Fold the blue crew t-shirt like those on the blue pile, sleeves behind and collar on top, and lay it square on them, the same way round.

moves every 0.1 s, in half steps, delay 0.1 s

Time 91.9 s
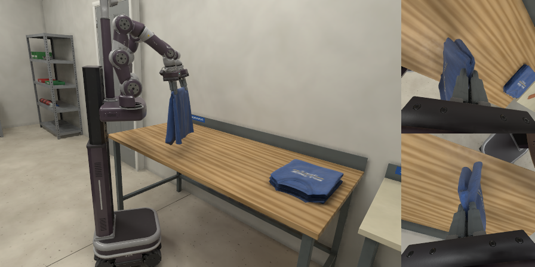C518 R469557615517598509404515523008e404468583 L480557664531595496593469478008e400472675

R507488453492480493500 L475488459490484505500
R508488454491482495500e487502499 L475488459490484505500e490486496
R511490454493482496500 L475490459489484504500
R511494454493482496500 L476494458489482504500
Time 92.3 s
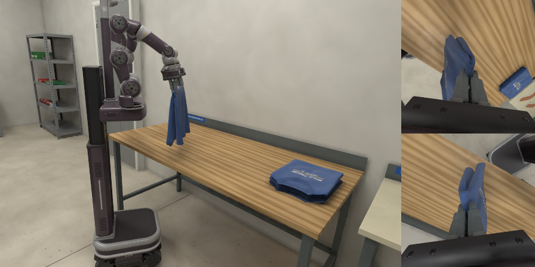C518 R471554605520598506402519509008e400469584 L475555656529595493595470492008e397470674

R508496457490484496500 L476496458490482505500
R509498460490484496500 L476498460490484505500
R509498463490484496500 L478498462492486503500
R508498464493484496500 L478498462492486503500
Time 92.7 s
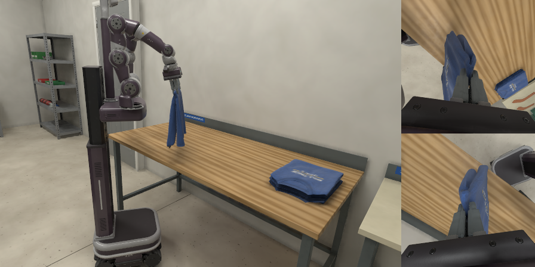C518 R473554596521598504402521496008e399468585 L471555647528596491596473506008e395470674

R508498464493486496500 L479498463492486506500
R508498467491486498500 L481500464492486506500
R508498470491488498500 L482500466493488505500
R505500473493488499500 L482500469493488502500
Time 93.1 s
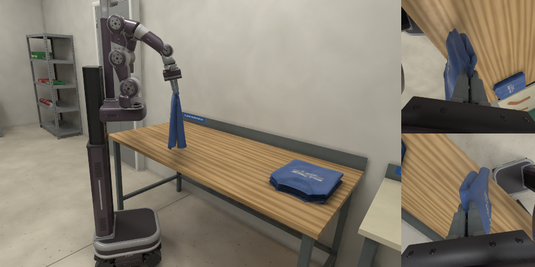C518 R475554589523597501404523485008e399468587 L467555639526596489596476517008e395470673

R504500477494490498500 L484498473493490502500
R503498479496490499500 L484498476493490505500
R503498481496492499500 L487498478496492505500
R505498483496492499500 L490498481495492503500
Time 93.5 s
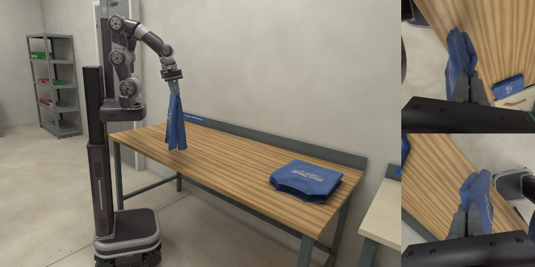C518 R476554584523597500405523477008e400468588 L463555633525596487595479525008e395470672

R503498487496492499500 L492498485496494502500
R502498489496494499500 L492498488496494502500
L494498492
R500498497497498500500 L495498496499498502500
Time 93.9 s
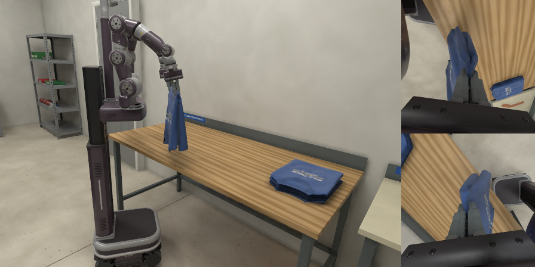C518 R476554581524597498407523472008e401468588 L462555630524596486594481529008e395470671

hold
L500500500
hold
L499498502
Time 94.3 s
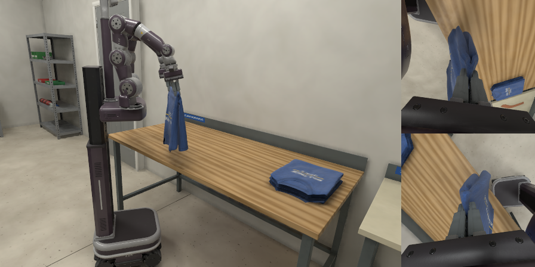C518 R477554581524597498407522471008e401468588 L462555629523596486594482530008e395470671

hold
hold
hold
L499498504
R499500502
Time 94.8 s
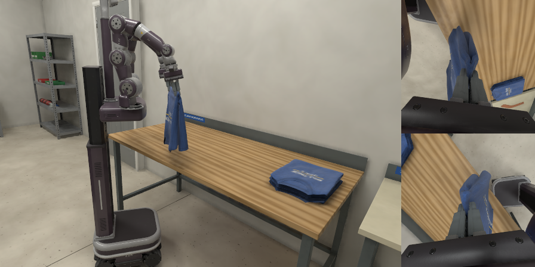C518 R477554581524597498407522471008e401468588 L462555630523596486594482530008e395470671

hold
hold
R499498502
hold
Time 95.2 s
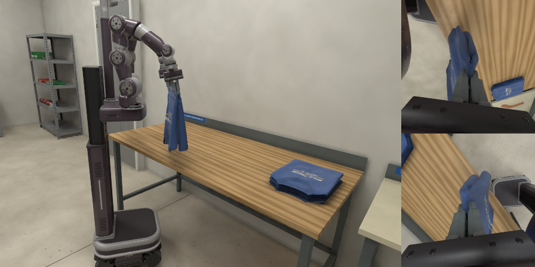C518 R476554581524597498407522471008e401468588 L462554630523596486594482530008e395470671

hold
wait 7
B500499500
B501495502
B503489504
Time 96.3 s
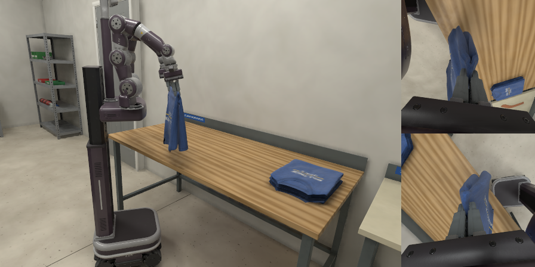C518 R476554581524597497407522471008e401468587 L462554630523596486594482530008e395470671

B505483506
B506478507
B507472509
L503500497 B508467512
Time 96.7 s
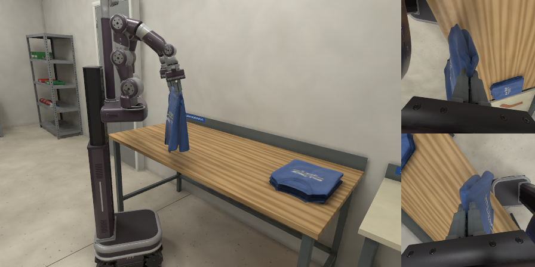C518 R481554576524597498407522469008e407468580 L466554625524596486593482531008e399470663

B510461514
B511456515
B513451517
B514448518
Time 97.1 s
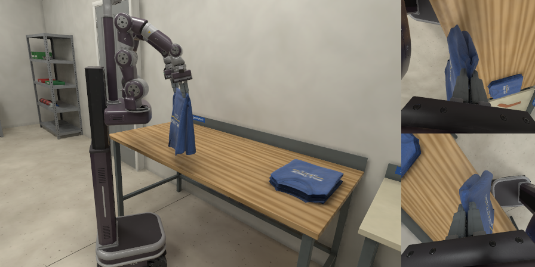C518 R492554565524597499409522466008e418468565 L474554613524596487592482535008e407470648

B515444519
B516440521
B518436523
B518434523
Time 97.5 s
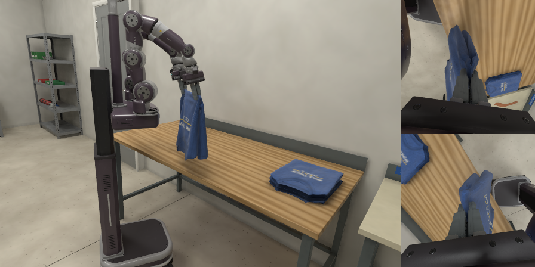C518 R509554551524597500411522460008e436468546 L488554598525596488590482540008e419470628

B519431524
B519428525
B520426526
B520426526
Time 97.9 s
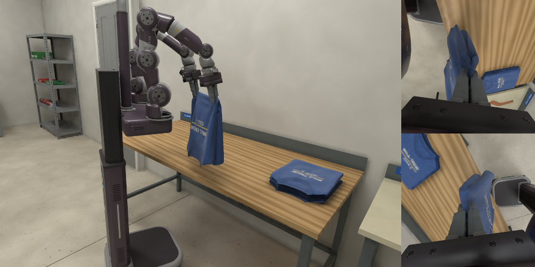C518 R530554534524597502414522454008e458468524 L507555580526596490586482547008e435470605

B520426525
B520425526
B521426526
B521426526
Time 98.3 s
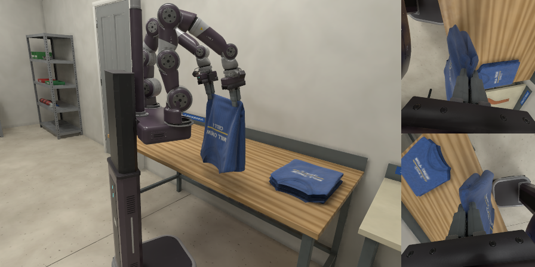C518 R554554518524597504418522448008e483468503 L527555562526596492583482553008e454470582

B520427525
B519428525
B519431524
B518433523
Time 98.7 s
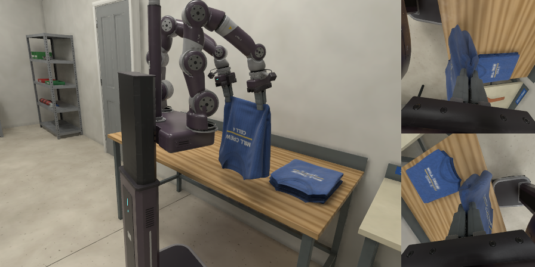C518 R579554504523597506422522442008e508468484 L549555546527596494579482559008e474470561

B517435522
B516439521
B515444520
B515447519
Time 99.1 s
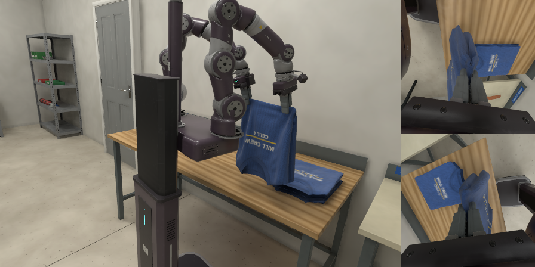C518 R601554494523597507425522437008e531468470 L568555533527596496575482564008e492470544

B513451517
B512456515
B510460514
B509466512
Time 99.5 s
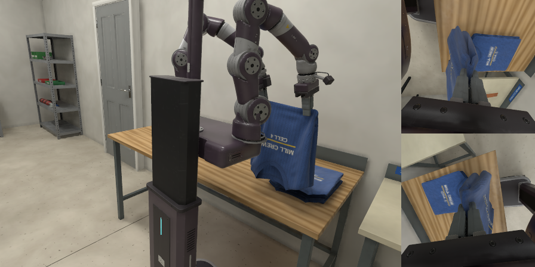C518 R618554487523597508429522434008e548468460 L584555525527596497572482567008e506470532

B507472510
B506477508
B504482506
B503488504
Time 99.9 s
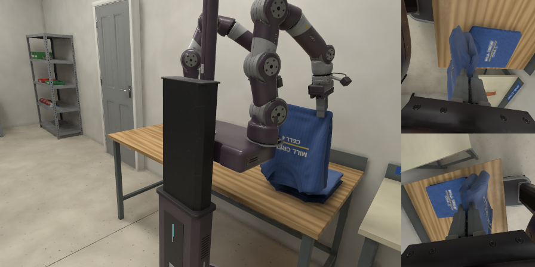C518 R628554484522597509431522432008e558468455 L592555521527596498570482569008e514470526

hold
hold
hold
hold
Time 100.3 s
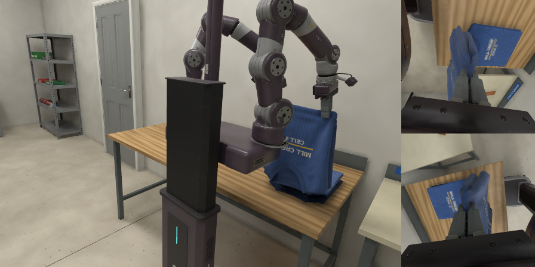C518 R630554483522597509431522431008e559468454 L594555520527596498569482570008e515470526

hold
hold
hold
hold
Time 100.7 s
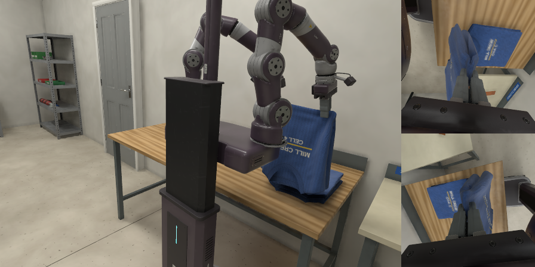C518 R630554483522597509431522431008e559468455 L594555520527596498569482570008e515470526

hold
hold
hold
hold
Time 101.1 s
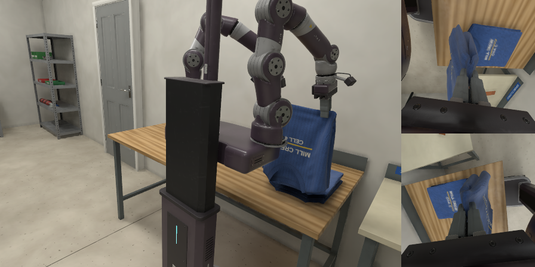C518 R629554483522597509431522431008e559468455 L594555520527596498569482570008e515470526

hold
hold
hold
hold
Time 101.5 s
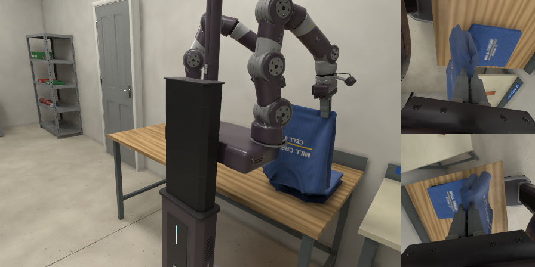C518 R629554483522597509431522431008e559468455 L594555520527596498569482570008e515470526

hold
hold
hold
hold
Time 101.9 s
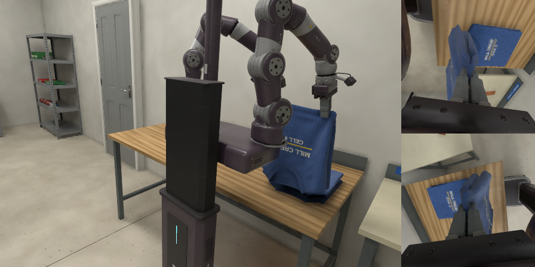C518 R629554483522597509431522431008e559468455 L594555520527596498569482570008e515470526

hold
hold
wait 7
R499504504 L500506503500498500500
R502510507499498502500 L500512506
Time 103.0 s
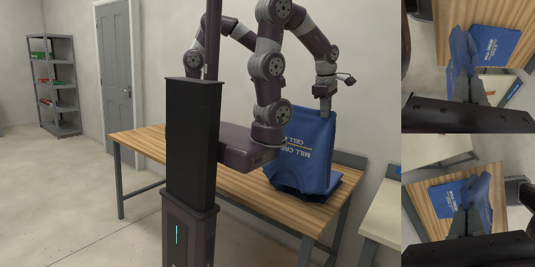C518 R629554483522597509431522431008e559468455 L594555520527596498569482570008e515470526

R506514508 L502516507499498502500
R509516508499498504500 L508518507499496502500
R511520509499496504500 L510522506500496503500
R513522509497496503500 L510524506500496503500
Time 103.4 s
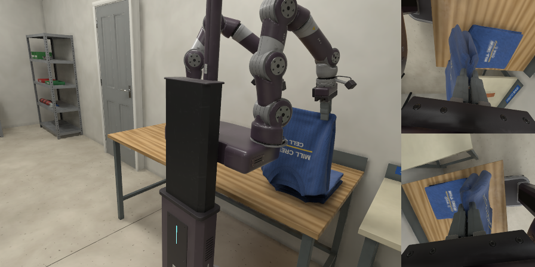C518 R631558485519598508432520430008e565468457 L595559521526597499568483571008e519471526

R515522510499496502500 L512524508500496503500
R516524512497498503500 L513526509499496504500
R517526514499498504500 L515528510
R518526516499498504500e545500521 L517528514500498503500
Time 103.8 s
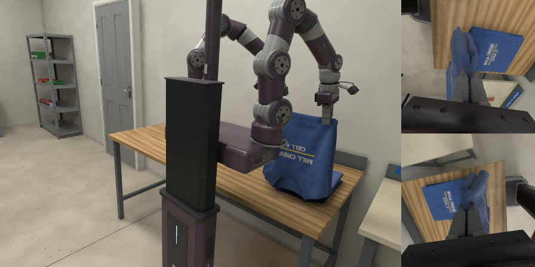C518 R635564487517598507432516428008e573468461 L598565523523597499567485573008e526473526

R518526519499498502500e545502521 L517526517
R518526521499498502500e545504521 L518526521502498501500
R520526523e543510521 L518526521502498501500
R520526523500500503500e543512521 L519526524502500501500
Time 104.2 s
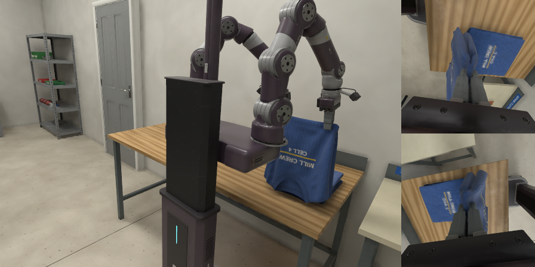C518 R640570492514599506433514427008e583469465 L603571527521598500566486573008e533475527

R520526526e543514524 L520526526502500501500
R520526526500500503500e543514524 L520526526502500501500
R522526527e543516524 L521526524502500501500
R520528526499498502500e541518526 L521526524502498501500
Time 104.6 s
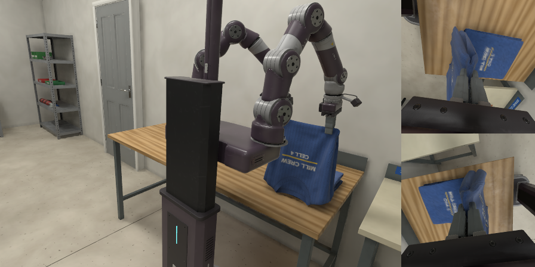C518 R645576497512599506432512427008e592472470 L607577532519598500567487573008e540479529

R520528526499498502500e540518524 L520526526502498501500
R520526526500500503500e540520524 L520526526502500501500
R521526524e538522523 L520526526502500501500
R521526524499500502500e536522523 L520526523502500501500
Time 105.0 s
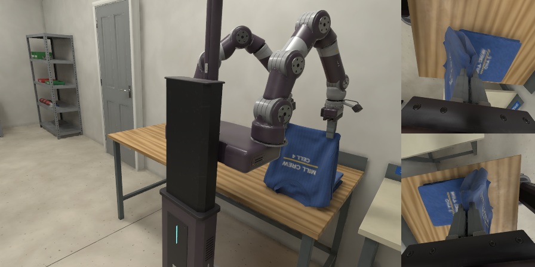C518 R650582502510599505433510427008e600476476 L612583538517598501567487573008e547484531

R520526526e534524525 L520526523502500501500
R519526524499500502500e533524523 L519526524502500501500
R519526524e531524522 L519524524502500501500
R519524524500500503500e530526521 L519524524500498503500
